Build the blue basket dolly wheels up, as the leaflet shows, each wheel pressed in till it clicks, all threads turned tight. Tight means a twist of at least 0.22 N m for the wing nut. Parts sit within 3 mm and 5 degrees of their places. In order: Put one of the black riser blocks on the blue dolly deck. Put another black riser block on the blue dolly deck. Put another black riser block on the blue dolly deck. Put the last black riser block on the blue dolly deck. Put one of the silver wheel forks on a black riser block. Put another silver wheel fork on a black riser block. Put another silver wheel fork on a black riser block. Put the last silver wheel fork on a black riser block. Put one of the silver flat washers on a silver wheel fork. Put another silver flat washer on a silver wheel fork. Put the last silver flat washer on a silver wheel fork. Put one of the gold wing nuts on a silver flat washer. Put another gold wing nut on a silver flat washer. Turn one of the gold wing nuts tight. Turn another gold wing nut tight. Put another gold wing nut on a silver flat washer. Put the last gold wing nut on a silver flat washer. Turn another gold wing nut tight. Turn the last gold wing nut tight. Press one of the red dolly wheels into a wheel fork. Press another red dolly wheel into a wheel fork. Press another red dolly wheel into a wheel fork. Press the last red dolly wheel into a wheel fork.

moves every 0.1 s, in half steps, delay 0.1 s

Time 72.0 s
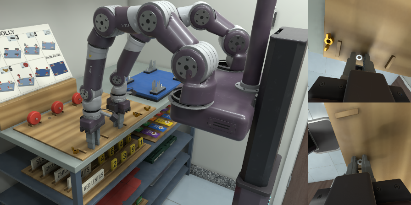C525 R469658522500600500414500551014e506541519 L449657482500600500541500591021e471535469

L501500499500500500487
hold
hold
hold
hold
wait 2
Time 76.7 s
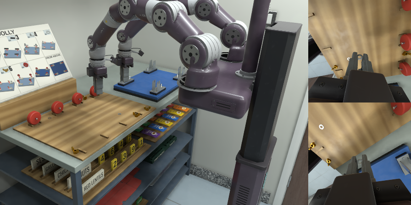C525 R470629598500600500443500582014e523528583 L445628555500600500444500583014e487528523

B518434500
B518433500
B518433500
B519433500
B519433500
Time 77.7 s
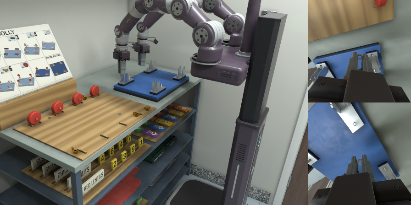C525 R490629671500600500443500582014e542528654 L464628627500600500444500583014e507528594

B513454500
B511461500
B510466500
B508473500
B505480500
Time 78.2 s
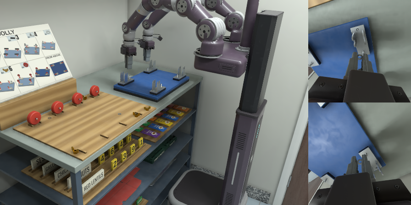C525 R496629694500600500443500582014e547528675 L470628650500600500444500583014e512528615

B503487500
hold
hold
hold
hold
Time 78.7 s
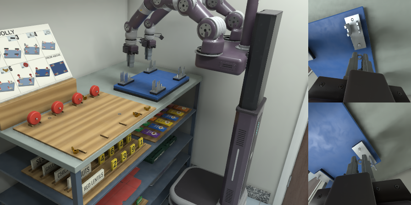C525 R497629697500600500443500582014e548528678 L471628654500600500444500583014e513528618

hold
hold
R503508500 L503508500
R500520497 L501520496
R497536497 L501536496
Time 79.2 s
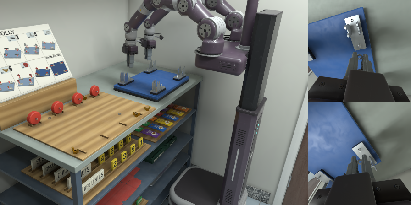C525 R497631698500600500443500582014e548530678 L471630654500600500444500583014e513529619

R499544499 L500544497
R500538500 L501538499
R503526500 L503526497
R504510499
L501500499
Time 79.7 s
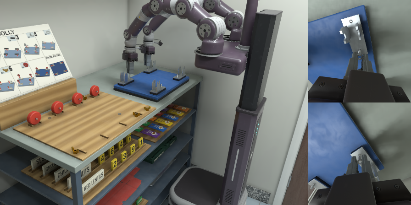C525 R496640698500600500443500582014e546536679 L471639654500600500444500583014e511536620

hold
hold
R501504499 L503504500
R501510499 L503510500
R501512499 L501512499
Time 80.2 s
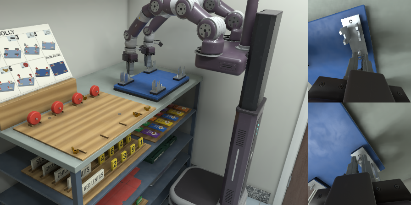C525 R497641698500600500443500582014e546537679 L471641654500600500444500583014e511537620

R503510500500496500500 L501510499500498500500
R504508499500480500500 L501508499500480500500
R503506497500462500500 L501506499500462500500
R503504497501448501500 L501504499501448501500
R503500497501442501500 L500500500501442501500
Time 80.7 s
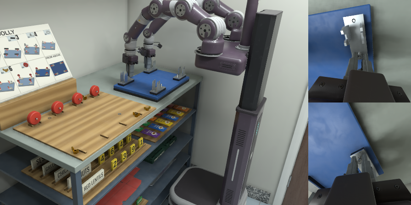C525 R497644697500600500427500569014e545539679 L471643654500600500428500570014e511539620

R504498499500462500500 L501498499500462500500
hold
L503498500500498500500
R501498499
hold
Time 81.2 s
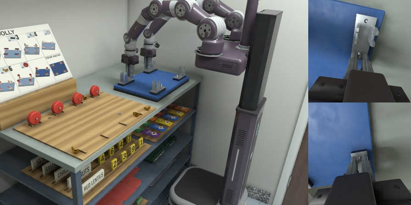C525 R497644697500600499414500551014e546539679 L471643654500600500414500551014e511539620

R501500499 L501500499
R501508499 L501508499
R501516499 L503516497
R503516500 L501516499
R503512500 L501512499
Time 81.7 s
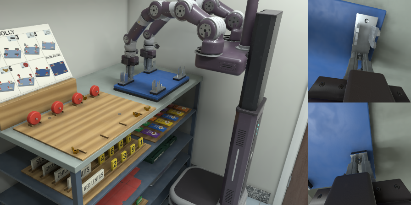C525 R497647697500600499414500551014e545542679 L471646654500600500414500551014e510542621

hold
hold
R503498497
hold
R501498499500500500512 L501498499500500500512
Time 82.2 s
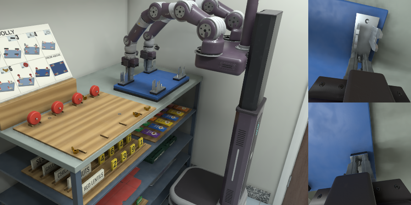C525 R497648697500600499414500551014e545543679 L471647654500600500414500551014e510543621

hold
hold
hold
R501496499 L501496499
R501484499 L503484500
R504466499 L503466500
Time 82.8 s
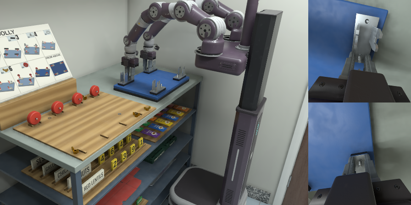C525 R497648697500600499414500551026e545542679 L471647654500600500414500551026e510541621

R504438499 L501442499
R507420493500502500500 L497422494500502500500
R520426469500518500500 L479426479497514503500
R533446445500534500500 L458444460496526504503
R543472427499544499500 L441470446494536506500
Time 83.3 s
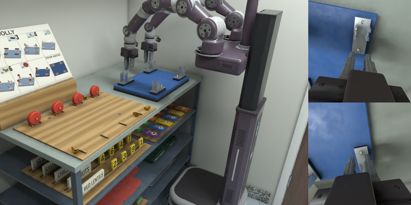C525 R500631693499600500419499559026e550524675 L467630651498600499418499557027e510529616

R548490418499550499503 L431490439493542507500
R548498415499554499500 L428498439493542507500
R551500415499554499500 L432498443493540507500
R553500414499554499500 L452500455493530507500
R553500414499554499500 L472498472494518506500
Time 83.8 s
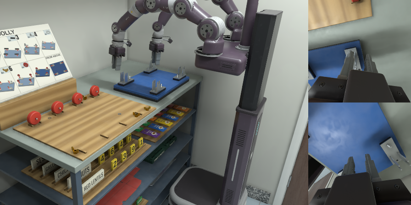C525 R512629671499600501456499590029e554514662 L449628636492600495445500583029e503532609

R553500417499552499500 L487498487497510503500
R548500424497548500500
R538500442497538500500
R526500461499526499500
R514500480499512499500 L501498501
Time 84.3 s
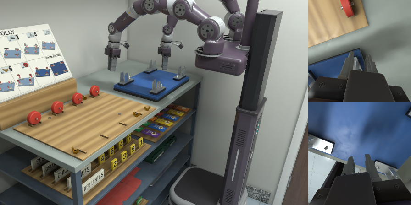C525 R524629652499600501497499600029e558510651 L446628633490599494450500587029e503533608

hold
hold
hold
hold
hold
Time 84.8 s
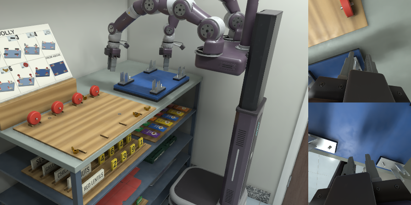C525 R525629650500600500500500600029e558510651 L446628633490599494450500587029e503533608

hold
L504496501
hold
L503498500
R503498500
hold
B500502500
B500508500
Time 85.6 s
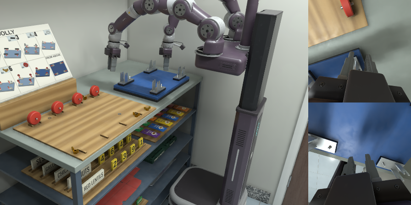C525 R525629650500600500500500600029e558510651 L446628633490599494450500587029e503533608

B500516500
B500525500
B500534500
B500541500
B500547499
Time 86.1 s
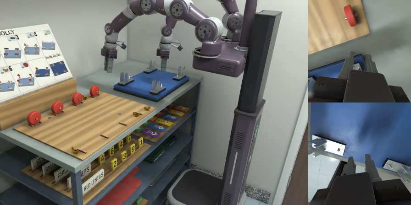C525 R517629637500600500500500600029e551510637 L438628620490599494450500587029e495533595

B500552499
B500558500
B500562500
L501498496 B501564499
B501566499
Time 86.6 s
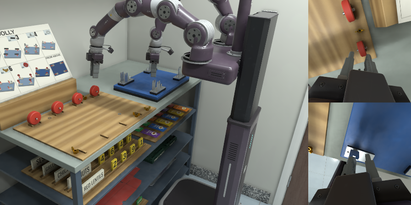C525 R503629613500600500500500600029e534510610 L424628596490599494450500587029e478533567

B500567500
B500566500
B500564499
B500561499
B500557500
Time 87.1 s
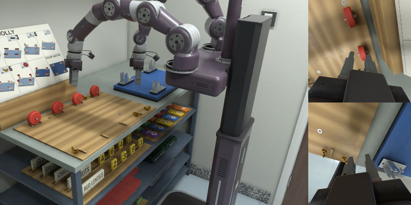C525 R482629578500600500500500600029e516510579 L403628561490599494451500587029e460533536

B500552500
B500547500
B500540500
B500532500
B500525500
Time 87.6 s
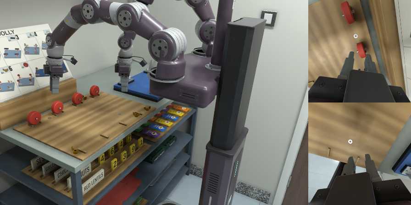C525 R470629557500600501500499600029e503510558 L391628540490599494451500587029e448533515

B500517500
B500508499
hold
hold
hold
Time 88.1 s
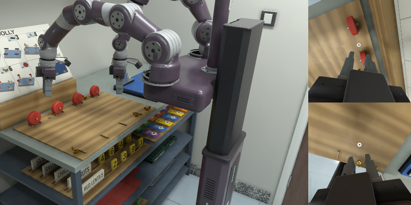C525 R468629554500600500500500600029e501510554 L389628538490599494451500587029e445533512

hold
hold
hold
hold
hold
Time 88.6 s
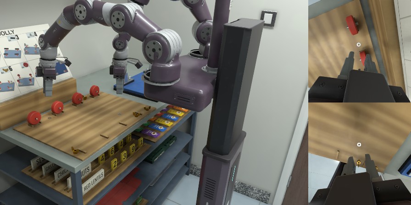C525 R468629554500600500500500600029e501510554 L389628537490599494451500587029e445533511

R503510500 L501512499
R501528499 L499530496
R500550500 L496552490
R500570500 L493568490
R499580499 L493572493
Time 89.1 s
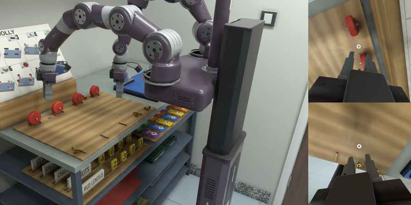C525 R467637554500600500500500600029e496518554 L388637536490599494451501587029e443542511

R499578499 L496566496
R503566500 L499560496
R504552499 L499556496
R504536499 L497542497
R503520500 L499524499
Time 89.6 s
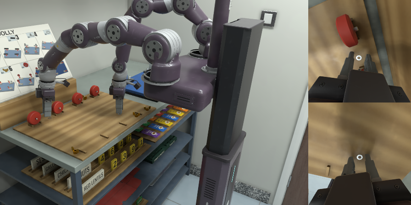C525 R467656553500600500500500600029e490533553 L386655535490599494451501587029e442558511

R501508501 L503508500
hold
hold
hold
hold
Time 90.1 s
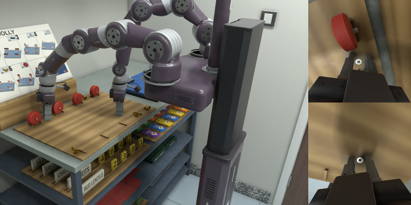C525 R467658553500600500500500600029e490534554 L385656535489599494451500587029e442560511

R501502501500500500480 L503502500500500500480
hold
hold
hold
R503500500
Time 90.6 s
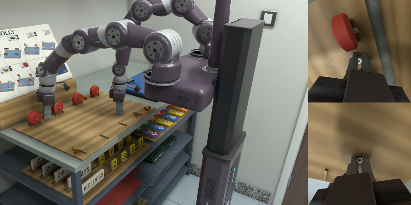C525 R467658553500600500500500600014e490534554 L385656535489599494451500587014e442560511

hold
hold
R503498500 L503498497
R503494500 L503494500
R503480500 L504478501
R503464500 L507458501
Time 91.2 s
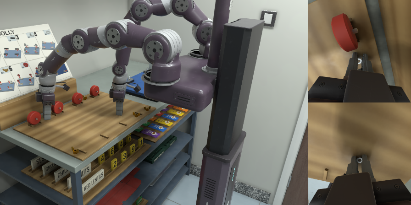C525 R467657553500600500500500600014e491532554 L385656535490599494451500587014e442557511

R503440500 L511432503
R503418500 L514410506
R504406501 L516398507
R503408508500496500500 L521402507
R502428535500482500500 L550428507499498499500
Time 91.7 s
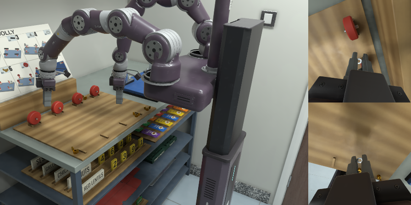C525 R467637554499600500500500600014e498514554 L388635536489599494451499587014e445535511

R502452566501468499500 L582460508499496499500
R502474586501458499500 L598482510499494499500
R500490596501452499500 L603492510499494499500
R500498596503450500500 L606498510501494499500
R502500589503454500500 L606500507500496497500
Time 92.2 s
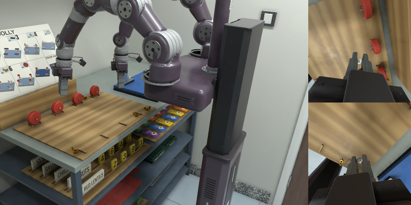C525 R467628576500600499460501592014e502510568 L414627538489599494447499585014e458518514

R502500566503464500500 L605498505500496497500
R502500544501476501500 L599498505499494499500
R501498521 L576498503
L551500503501498499500
L524500501501498499500
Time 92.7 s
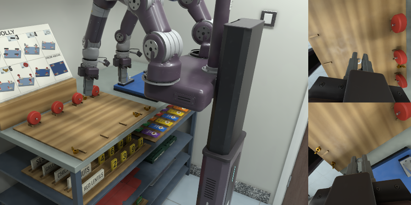C525 R467628587500600500444500583014e502511575 L436627540489599493444500583014e468511517

hold
hold
hold
R503498500
L504498499
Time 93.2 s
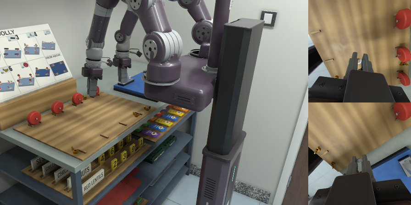C525 R467628587500600500444500583014e502511575 L436627540490599493443500583014e469511517

B500498500
B498492500
B496484500
R506498503500498500500 B494475501
B493467501
